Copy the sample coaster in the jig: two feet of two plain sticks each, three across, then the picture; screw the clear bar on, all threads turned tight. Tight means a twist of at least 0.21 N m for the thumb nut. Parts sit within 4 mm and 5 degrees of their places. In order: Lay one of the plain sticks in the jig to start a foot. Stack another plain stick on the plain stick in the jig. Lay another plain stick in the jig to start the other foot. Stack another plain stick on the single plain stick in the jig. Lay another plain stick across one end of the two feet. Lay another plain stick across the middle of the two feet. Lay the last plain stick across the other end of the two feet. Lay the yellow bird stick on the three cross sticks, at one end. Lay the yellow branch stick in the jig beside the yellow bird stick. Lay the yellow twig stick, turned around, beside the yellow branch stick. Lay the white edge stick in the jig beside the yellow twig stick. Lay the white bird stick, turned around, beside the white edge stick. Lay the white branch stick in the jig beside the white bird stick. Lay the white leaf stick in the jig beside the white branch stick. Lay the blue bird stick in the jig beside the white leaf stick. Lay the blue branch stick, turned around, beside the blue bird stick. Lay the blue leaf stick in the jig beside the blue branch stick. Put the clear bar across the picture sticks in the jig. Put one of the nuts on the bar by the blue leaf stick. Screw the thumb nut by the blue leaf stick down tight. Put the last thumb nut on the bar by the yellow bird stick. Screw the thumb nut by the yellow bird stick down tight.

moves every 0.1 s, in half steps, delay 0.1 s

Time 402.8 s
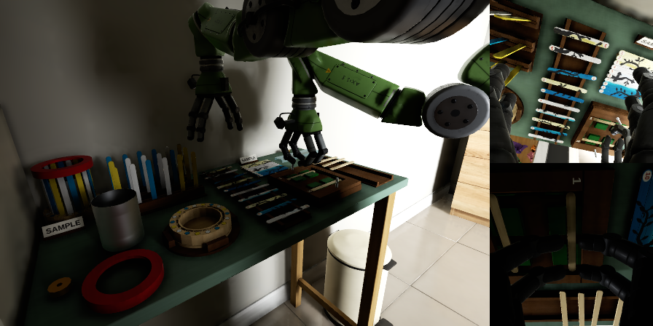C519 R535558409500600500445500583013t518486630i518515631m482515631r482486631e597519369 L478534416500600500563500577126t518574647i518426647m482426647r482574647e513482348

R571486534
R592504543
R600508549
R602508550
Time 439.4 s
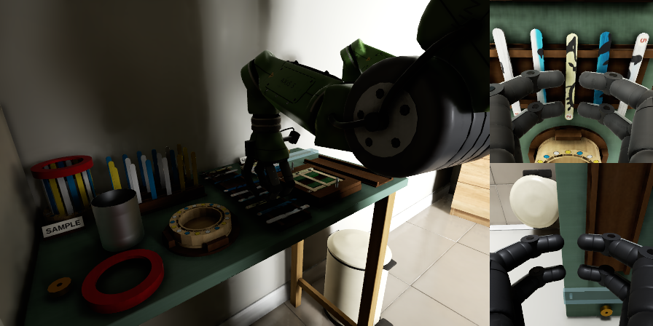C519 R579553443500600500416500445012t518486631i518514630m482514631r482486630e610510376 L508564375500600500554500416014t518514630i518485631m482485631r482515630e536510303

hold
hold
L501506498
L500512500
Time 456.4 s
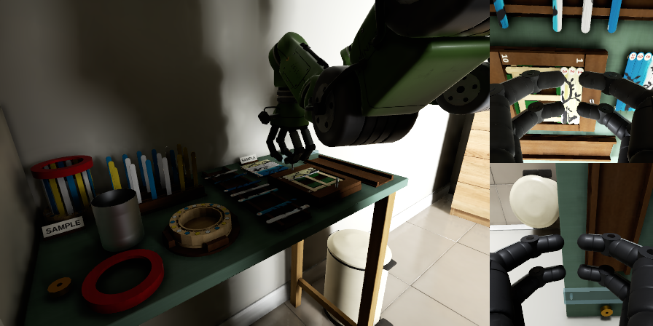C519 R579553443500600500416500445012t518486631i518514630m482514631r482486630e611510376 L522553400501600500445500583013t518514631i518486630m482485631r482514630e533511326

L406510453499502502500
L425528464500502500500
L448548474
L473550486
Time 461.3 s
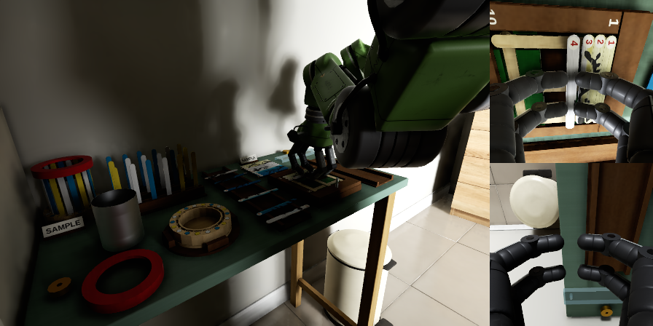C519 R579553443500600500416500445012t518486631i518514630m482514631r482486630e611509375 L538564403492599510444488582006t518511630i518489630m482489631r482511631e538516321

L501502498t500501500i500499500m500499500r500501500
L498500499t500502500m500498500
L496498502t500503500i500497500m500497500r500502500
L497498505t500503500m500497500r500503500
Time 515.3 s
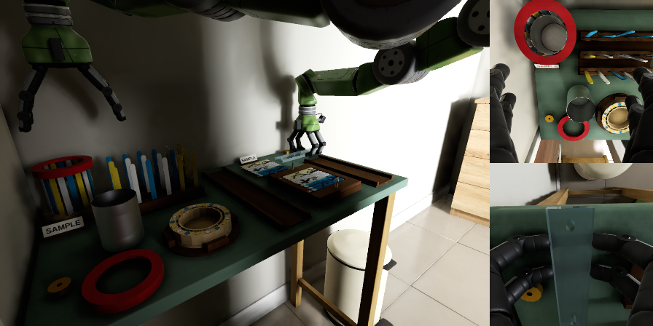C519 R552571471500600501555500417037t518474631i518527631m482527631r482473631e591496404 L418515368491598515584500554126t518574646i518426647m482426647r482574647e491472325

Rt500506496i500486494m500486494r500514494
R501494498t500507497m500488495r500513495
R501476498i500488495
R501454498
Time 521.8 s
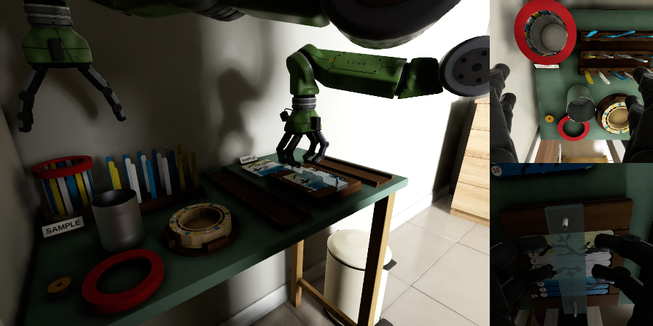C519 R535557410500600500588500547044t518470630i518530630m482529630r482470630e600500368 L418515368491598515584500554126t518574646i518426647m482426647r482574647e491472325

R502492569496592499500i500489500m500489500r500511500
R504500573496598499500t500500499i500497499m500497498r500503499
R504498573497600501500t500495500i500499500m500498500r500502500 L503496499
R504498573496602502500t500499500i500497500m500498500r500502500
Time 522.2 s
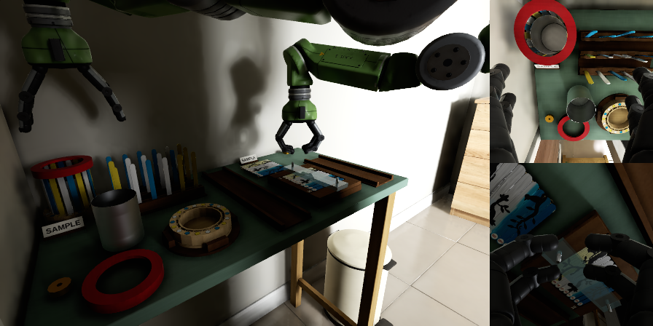C519 R535554423500600497599500487024t518480631i518521630m482520631r482480630e594498376 L418515368491598515584500554126t518574646i518426647m482426647r482574647e491472325

R504498573498600503500
R504498573498600503500t500506500i500497500
R502498572499600504500t500503498i500496498m500495498r500505498
R502498572501600503500t500502500i500499500m500499500r500501500
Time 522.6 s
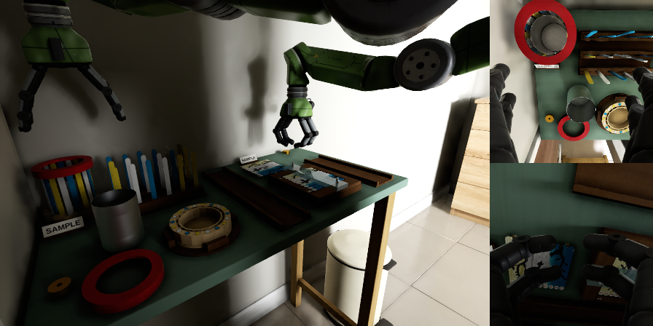C519 R535554439495600495565500424023t518479631i518518630m482518631r482481630e591499386 L418515368491598515584500554126t518574646i518426647m482426647r482574647e491472325

R503498570501600503500t500501499i500497499m500497499r500503499
R505498571501602506500t500505498i500493497m500493497r500507497
R505498571501602506500t500501501i500501501m500502501r500499501
R503498570502600504500
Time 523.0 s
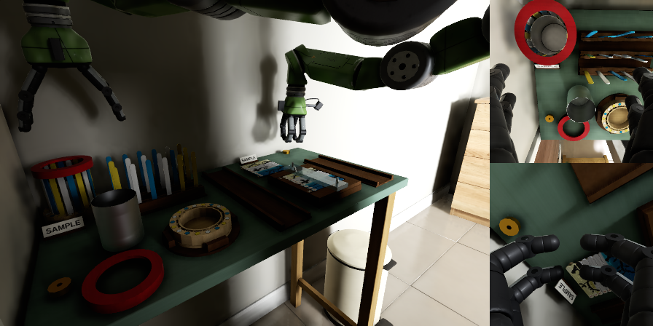C519 R535554452492600499508500400019t518482630i518516630m482516630r482484630e589499394 L418515368491598515584500554126t518574646i518426647m482426647r482574647e491472325

R503498570502600504500t500498502r500495502
R502502569504598505500
R502516557505582503500
R501544537503556502500
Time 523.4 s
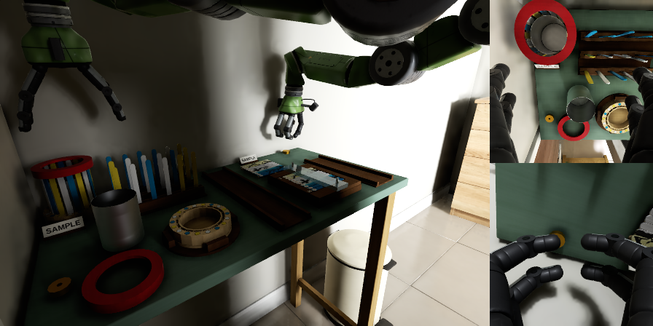C519 R536554469491599507434500425019t518482631i518517630m482518631r482483630e586496402 L418515368491598515584500554126t518574646i518426647m482426647r482574647e491472325

R502556518502532501500
R504548505
R503528499
hold
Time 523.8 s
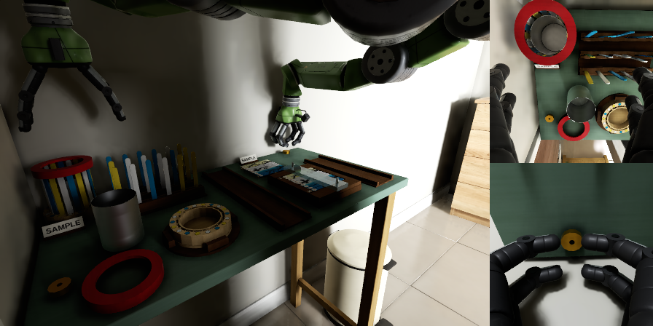C519 R536563475494599510416500446019t518482631i518518631m482518631r482482630e585495405 L418515368491598515584500554126t518574646i518426647m482426647r482574647e491472325

hold
hold
hold
R501510498
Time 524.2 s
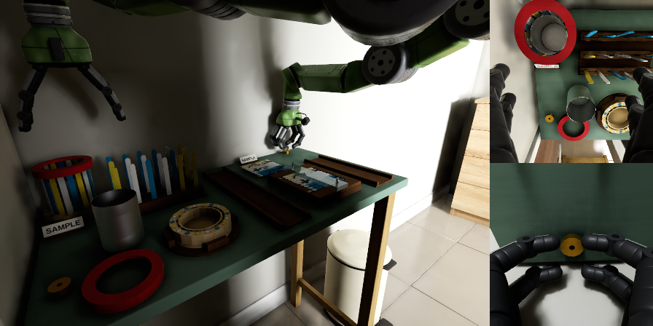C519 R536565475493599511416500446019t518482631i518518631m482518631r482482630e585496405 L418515368491598515584500554126t518574646i518426647m482426647r482574647e491472325

R501522498
R501526498
R501522498t500502500i500498500m500498500r500502500
R500512500t500503499i500497499m500497499r500503499
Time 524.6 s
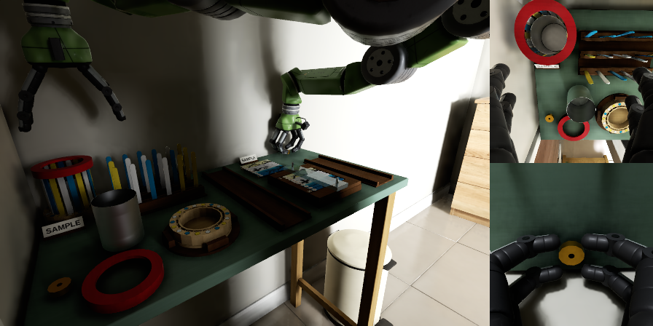C519 R535569475493599511416500446019t518482631i518518631m482518631r482482630e584496405 L418515368491598515584500554126t518574646i518426647m482426647r482574647e491472325

Rt500502500i500498500m500498500r500502500
R506500495498500499500t500502499i500498499m500498499r500502499
R510500490495500497500t500503499i500495498m500495498r500504498
R511500488495500497500t500499500i500500501m500500501r500500501
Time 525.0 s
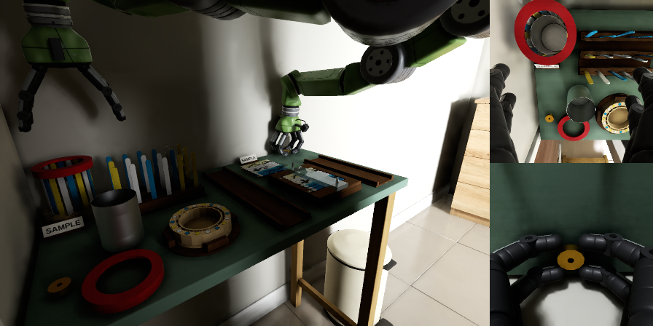C519 R535570474494599510416500446014t518485630i518515630m482515630r482485630e584496406 L418515368491598515584500554126t518574646i518426647m482426647r482574647e491472325

R508500488495500497500t500501501i500499501m500498501r500501501
Rt500503501i500497501m500496501r500503501
Rr500504500
Rt500504500i500495500m500495500r500505500
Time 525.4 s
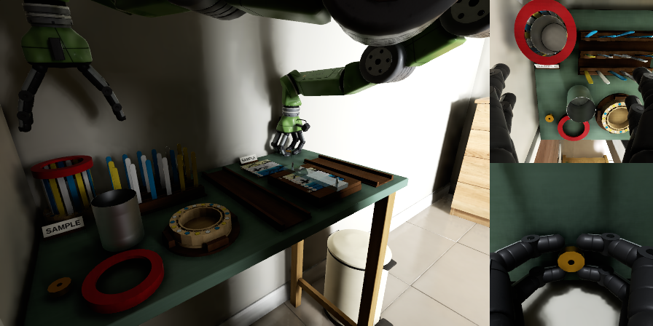C519 R536571473496600507416501446011t518486630i518513630m482513631r482486630e584495406 L418515368491598515584500554126t518574646i518426647m482426647r482574647e491472325

Rt500504500i500495500m500495500r500505500
Ri500495500m500495500r500505500
Rt500499500i500499500m500499499r500501499
Rt500500499i500497498m500496497r500504497
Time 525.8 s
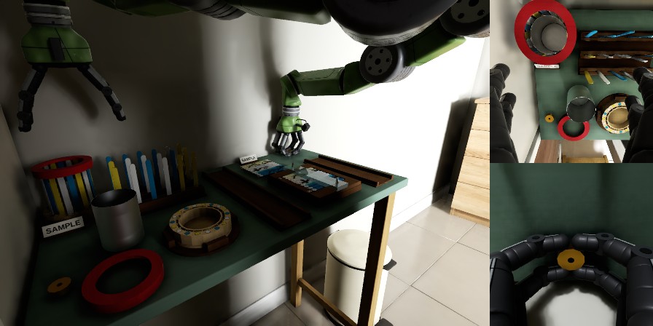C519 R536571473496600507416500446001t518491631i518508631m482508632r482490631e584495406 L418515368491598515584500554126t518574646i518426647m482426647r482574647e491472325

Rt500502497i500494496m500493495r500507495
Rt500504497i500493495m500492495r500508495
Ri500494496m500494496
Rt500504499i500495498m500495498r500506498
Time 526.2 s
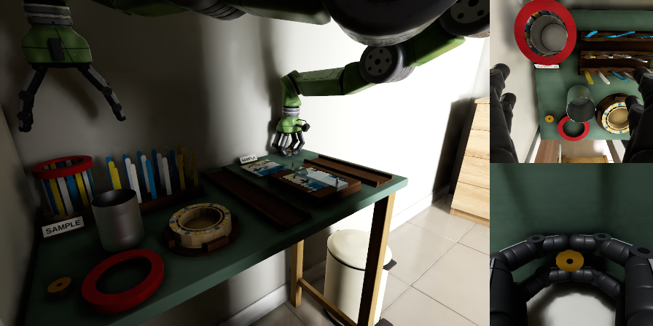C519 R536571473496600507416500446000t518492629i518505628m482506629r482493629e584495406 L418515368491598515584500554126t518574646i518426647m482426647r482574647e491472325

R503494499i500496499r500506497
R503478499i500495498
R504456498t500504498i500494497m500493497r500507497
R505432496500496500500
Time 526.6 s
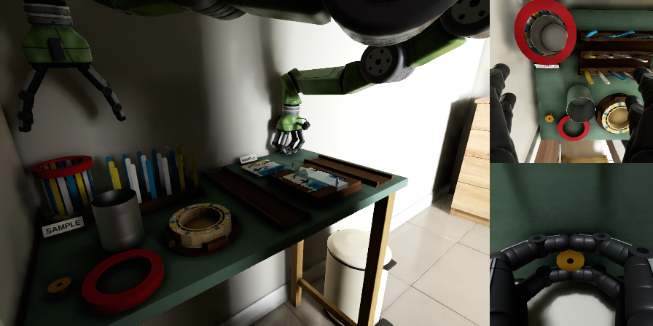C519 R536568473496600507416500446000t518493629i518505629m482506629r482493629e584495406 L418515368491598515584500554126t518574646i518426647m482426647r482574647e491472325

R505420489499488502500
R509434470498458499500i500494497m500493496
R516460445498424499500t500504498r500507496
R520482429498400499500
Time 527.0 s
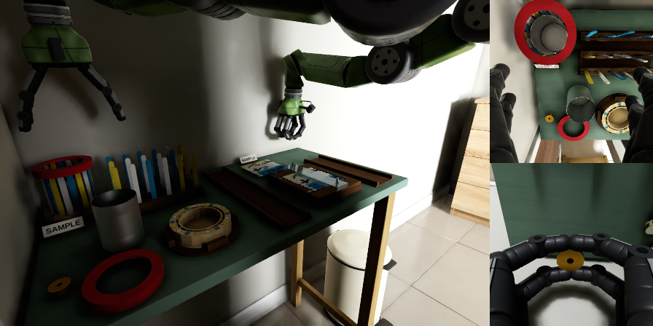C519 R537555469495600506428500430000t519493629i518505629m482505630r482493630e586496403 L418515368491598515584500554126t518574646i518426647m482426647r482574647e491472325

R523492424500390500500m500492496
R521498423500388500500
R521502423498386499500
R521502423498386499500i500493497
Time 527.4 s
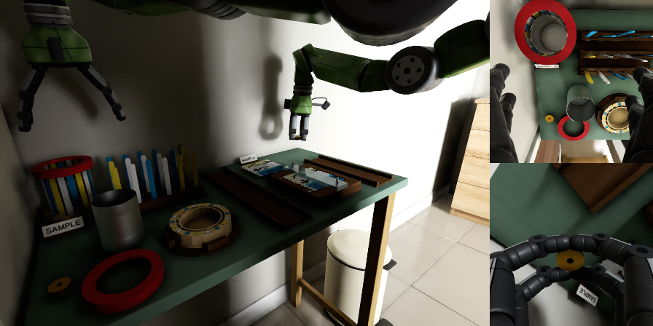C519 R541553453492600501497501400000t519493629i518505629m482505630r482493630e592501392 L418515368491598515584500554126t518574646i518426647m482426647r482574647e491472325

R520502421498386499500
R521500420498388499500
R522500421498388499500t500505498r500508496
R521500423500388500500
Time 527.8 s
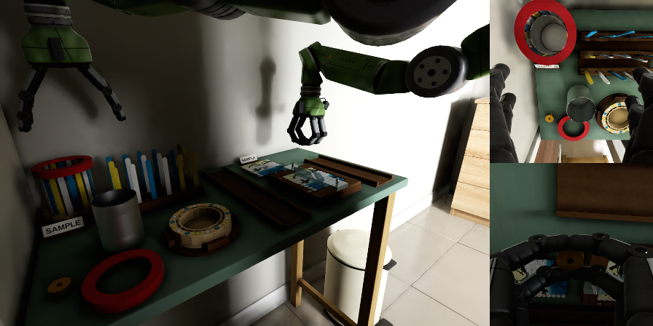C519 R544553439494600495562500422000t519493630i518505630m482505630r482493630e597502382 L418515368491598515584500554126t518574646i518426647m482426647r482574647e491472325

R519500423500388500500
R520500421498388499500t500505497i500493496
R520500421498388499500
R521500423498388499500
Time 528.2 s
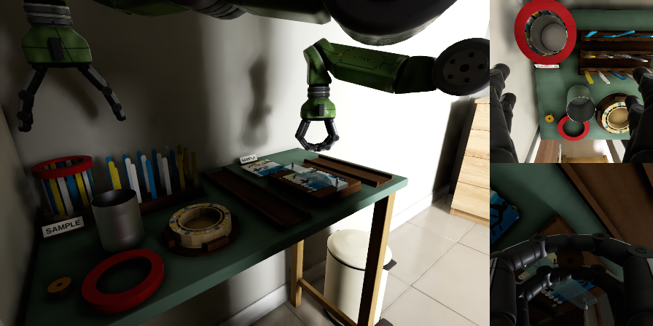C519 R548553423499600493600500490000t519493630i518505630m482505630r482493630e603501372 L418515368491598515584500554126t518574646i518426647m482426647r482574647e491472325

R521500423500388500500
R520500421500388500500
R520500421498388499500
R521500423498388499500e539498464
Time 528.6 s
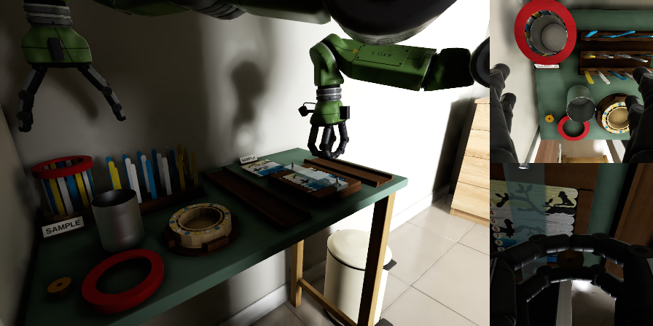C519 R552553404505600496569499572000t519493630i518505630m482505630r482493630e610498362 L418515368491598515584500554126t518574646i518426647m482426647r482574647e491472325

R520500424498390499500e544506467
R520502429498400499500e542508473
R517504439498414499500e538502480
R513516460497442501500
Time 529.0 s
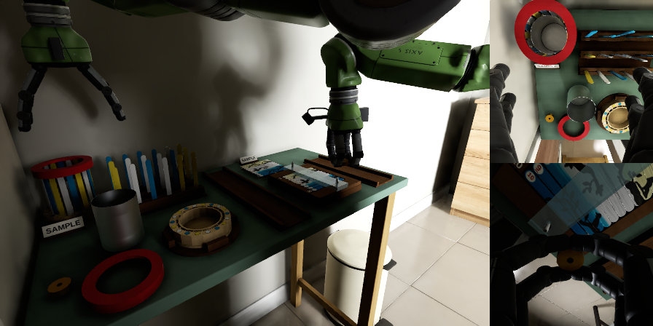C519 R556554389508600501501499600000t519493630i518505630m482505630r482493630e619498355 L418515368491598515584500554126t518574646i518426647m482426647r482574647e491472325

R506522480497472501500
R505516493
R502506497500498500500
hold
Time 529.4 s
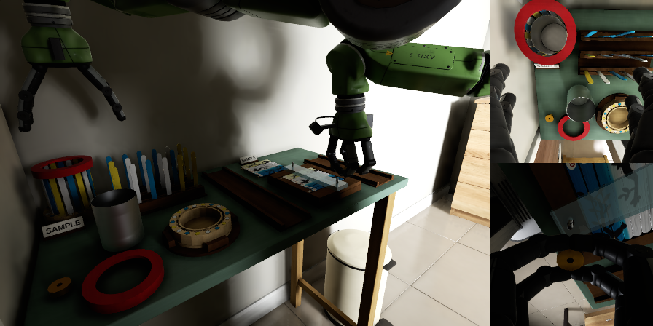C519 R557557386508600502482500598000t519493630i518505630m482505630r482493630e623499354 L418515368491598515584500554126t518574646i518426647m482426647r482574647e491472325

hold
R491500499499502502500
R481502496500504500500
R472504495500506500500
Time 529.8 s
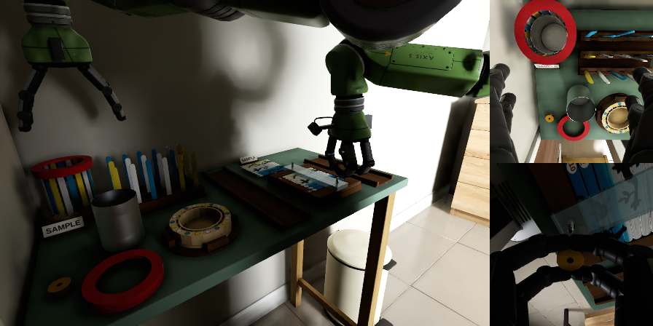C519 R556557385507600501482500598000t519493630i518505630m482505630r482493630e622499354 L418515368491598515584500554126t518574646i518426647m482426647r482574647e491472325

R473506494
R482508495
R494508498500502500500
R500508500
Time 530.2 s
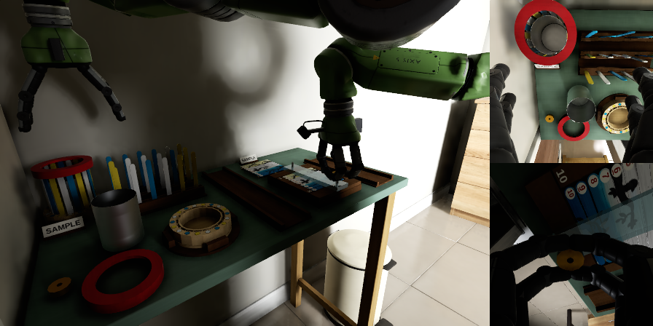C519 R551559384508600501484500599000t519493630i518505630m482505630r482493630e618500356 L418515368491598515584500554126t518574646i518426647m482426647r482574647e491472325

R503510499
R503512499
R503510499
hold
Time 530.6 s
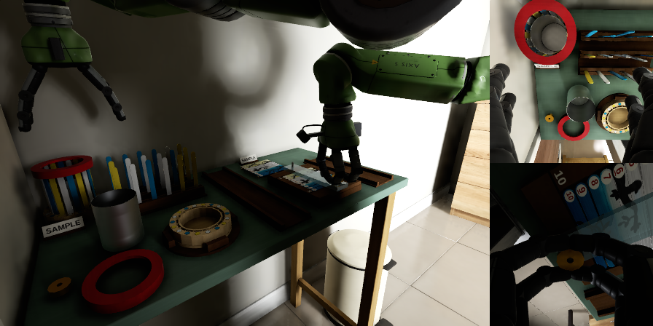C519 R551561384508600501485500599000t519493630i518505630m482505630r482493630e618501356 L418515368491598515584500554126t518574646i518426647m482426647r482574647e491472325

R503502499
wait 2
R503502499500550500500
R503502499500598500500
R503502499500622500500
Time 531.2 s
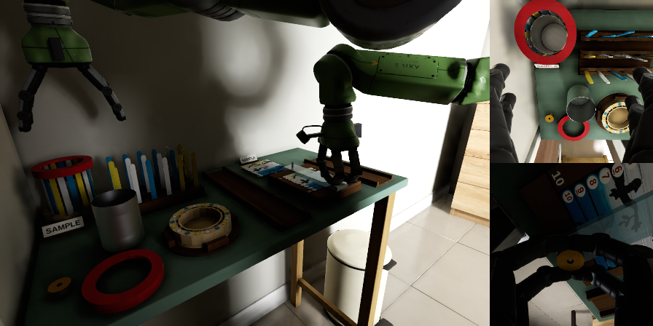C519 R551561384508600501497500600000t519493630i518505630m482505630r482494630e617502356 L418515368491598515584500554126t518574646i518426647m482426647r482574647e491472325

R503502499500626500500
R503502499500626500500
R502502501500626500500
R502502501500626500500
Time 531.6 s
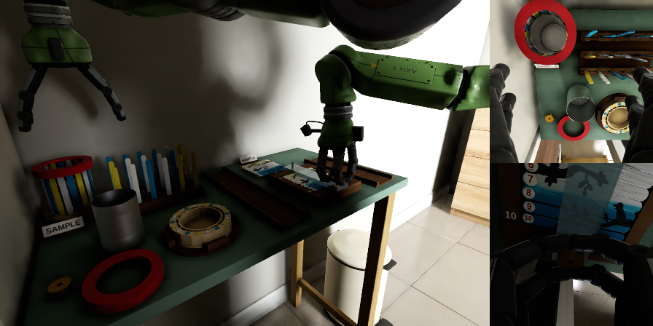C519 R551562384505600494575500567000t519493630i518505629m482505630r482494630e618506356 L418515368491598515584500554126t518574646i518426647m482426647r482574647e491472325

R502502501500626500500
R502502501500626500500
R502502501498626499500
R502502501498626499500
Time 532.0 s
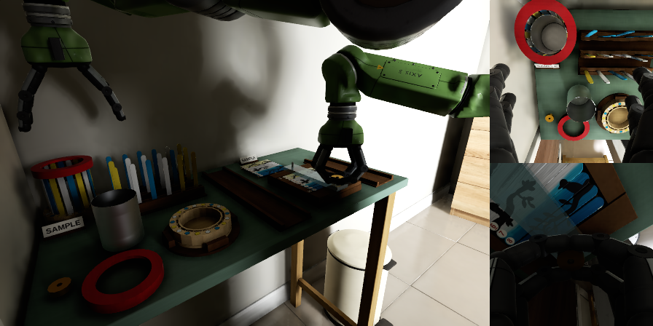C519 R551562384498600493599500484000t519493630i518505630m482505630r482494630e620511355 L418515368491598515584500554126t518574646i518426647m482426647r482574647e491472325

R502502501500626500500
R502502501500626500500
R502502501500626500500
R502502501500626500500
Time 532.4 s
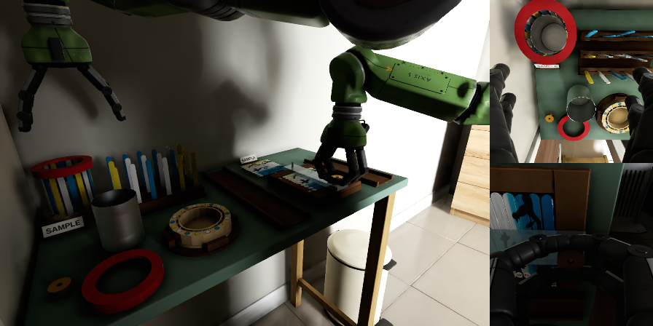C519 R550562384493600496550500413000t519493630i518505630m482506630r482494630e623516353 L418515368491598515584500554126t518574646i518426647m482426647r482574647e491472325

R502502501500626500500
R502502501500626500500
R502502501500626500500
R502502501499626502500
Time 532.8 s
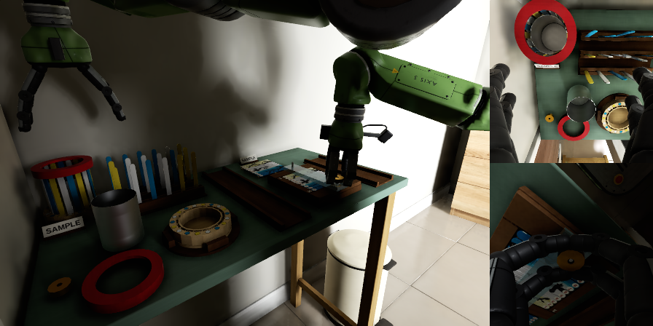C519 R550562384493600503464500407000t519493630i518505629m482506630r482494630e624519353 L418515368491598515584500554126t518574646i518426647m482426647r482574647e491472325

R502502501499626502500
R502502501500626500500
R502502501498626499500
R502502501498626499500
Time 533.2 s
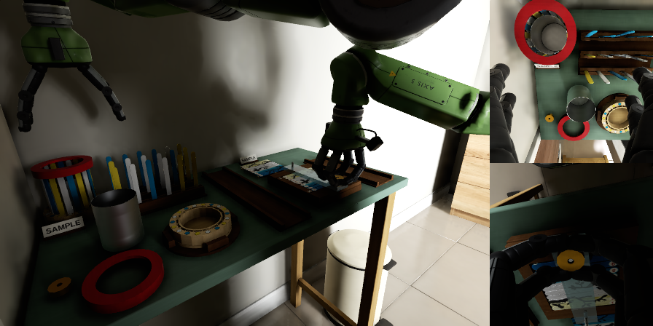C519 R550562384497600508405500469000t519493630i518505629m482505630r482494630e622521354 L418515368491598515584500554126t518574646i518426647m482426647r482574647e491472325

R503502502500626500500t500503499i500496498m500495497r500506498
R504502501500626500500t500501500i500501500m500499500r500502500
R503502499500618500500t500496501i500505501m500504501r500497501
R502502501500578500500t500491500i500510500m500510500r500491500
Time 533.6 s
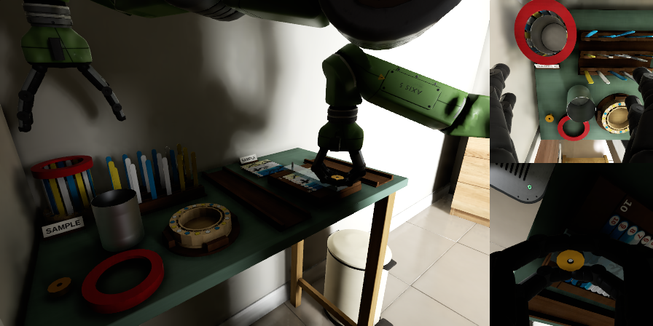C519 R550562384504600507416500554000t519493630i518505630m482506630r482494630e618522356 L418515368491598515584500554126t518574646i518426647m482426647r482574647e491472325

Rt500489500i500512501m500511500r500489500
R503500499500506500500t500490500i500511501r500488500
Rt500493501i500506501m500504500
R504498498500492500500t500497500i500502500r500498500
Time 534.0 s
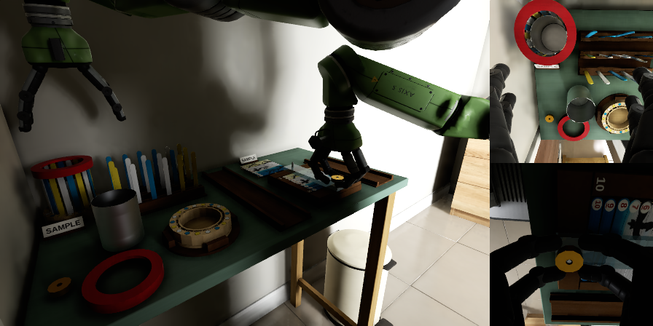C519 R550562385506600505439500579017t519483630i518516630m482516631r482484630e616523356 L418515368491598515584500554126t518574646i518426647m482426647r482574647e491472325

R503498499500450500500
R503500499499406502500t500502500i500499500r500502500
R503500499499382502500t500503500
R503498499499376502500t500503500
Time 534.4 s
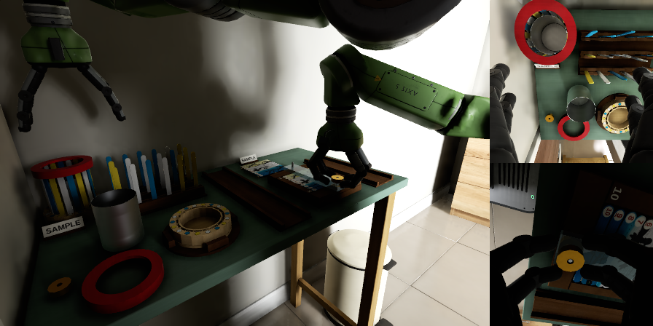C519 R550562385504600506416500555022t519480630i518518630m482517631r482482630e617522356 L418515368491598515584500554126t518574646i518426647m482426647r482574647e491472325

R501498498497376501500
R504500498498376499500
R503498499500376500500
R503498499500376500500
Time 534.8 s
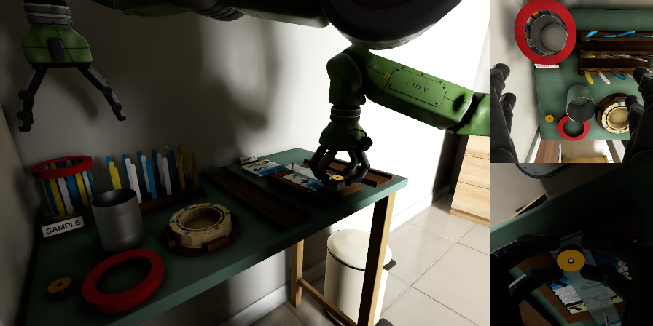C519 R550562384498600506405500470018t519483630i518517631m482517631r482483630e621521354 L418515368491598515584500554126t518574646i518426647m482426647r482574647e491472325

R503500499498376499500
R503500499498376499500
R503498499498376499500
R503498499501376498500
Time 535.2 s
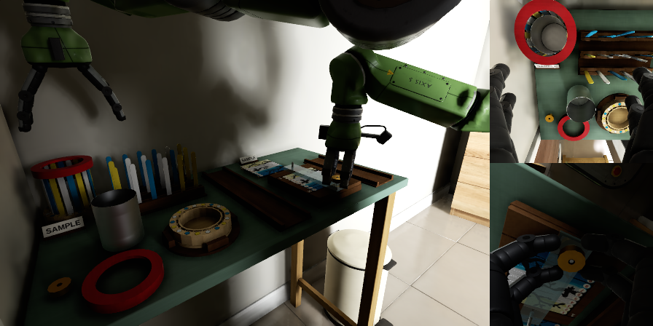C519 R550562384496600502453500412018t519483630i518517631m482517631r482483630e622519354 L418515368491598515584500554126t518574646i518426647m482426647r482574647e491472325

R502498501501376498500
R503498499501376498500
R503498499500376500500
R503500499502374501500
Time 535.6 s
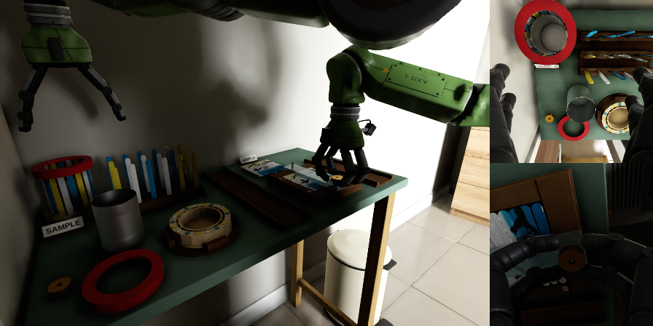C519 R550562384497600498549500413018t519483630i518517631m482517631r482483630e621516354 L418515368491598515584500554126t518574646i518426647m482426647r482574647e491472325

R503500499502376501500
R503498499503376499500
R503498499503376499500
R503498499502376501500
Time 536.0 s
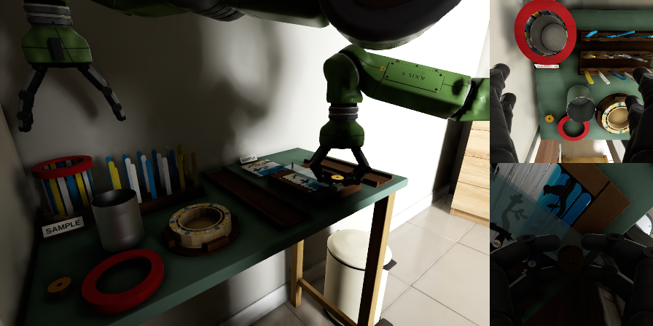C519 R551562384499600497596500472018t519483630i518517631m482517631r482483630e620512355 L418515368491598515584500554126t518574646i518426647m482426647r482574647e491472325

R503500499502374501500
R502498501502376501500
R503498499502376501500
R501498498501376503500t500502500i500497500m500497500r500502500
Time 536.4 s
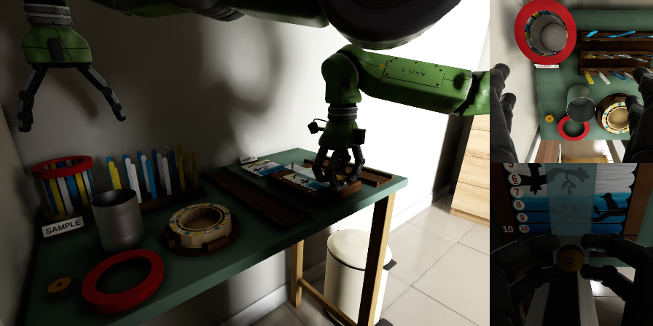C519 R551562384501600499575500566018t519483630i518517631m482517631r482483630e620509355 L418515368491598515584500554126t518574646i518426647m482426647r482574647e491472325

R501500498501376503500t500504500i500495500m500495500r500504500
R503500499499384502500t500504500r500504500
R503498499500424500500t500504500i500495500m500495500r500504500
R503498499t500503500i500495500m500495500r500504500
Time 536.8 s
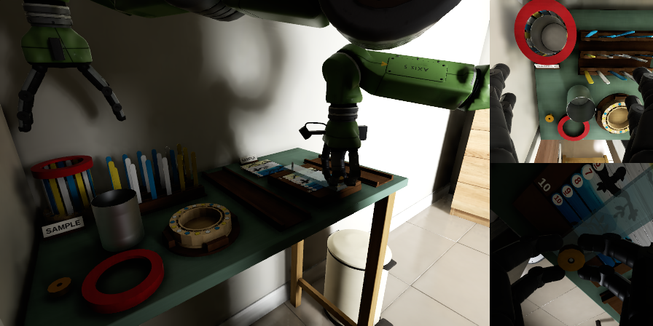C519 R550562384500600500508500600013t519485630i518514631m482514631r482485630e621505354 L418515368491598515584500554126t518574646i518426647m482426647r482574647e491472325

Rt500503500i500495500m500495500r500504500
R503500499499500502500t500503500i500495500m500495500r500504500
Rt500504500i500495500m500495500r500504500
Rt500504500r500504500
